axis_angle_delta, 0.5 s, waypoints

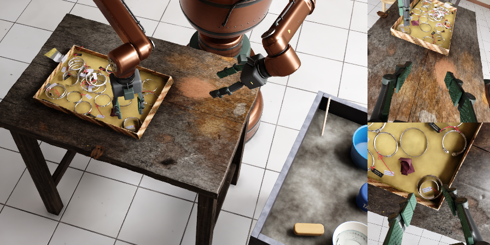R 421 -625 88, -4 1 -100, 21 98 0, 61. L 517 -331 172, -54 -50 -68, -70 71 3, 76. Camera 1446 -956 1459, -53 28 -80, 46 89 0

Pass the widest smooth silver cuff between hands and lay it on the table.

right position: 0.0 0.0 -5.0; rotation: -0.45 -0.22 -0.87 0.5
left position: 0.0 0.0 0.0
